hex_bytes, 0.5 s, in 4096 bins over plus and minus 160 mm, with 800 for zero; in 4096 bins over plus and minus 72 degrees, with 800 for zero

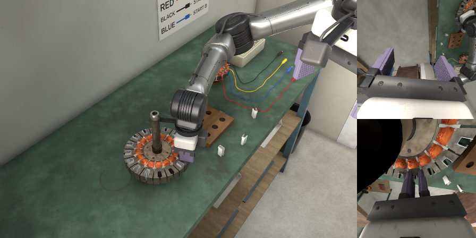R 24 659 565, 0 100 0, 26 0 97, 12. L 223 277 367, 0 100 0, -52 0 85, 94. Base. Camera 746, 0 68 73, 100 0 0

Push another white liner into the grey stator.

800800800800800800B62800800800800800800000800800800
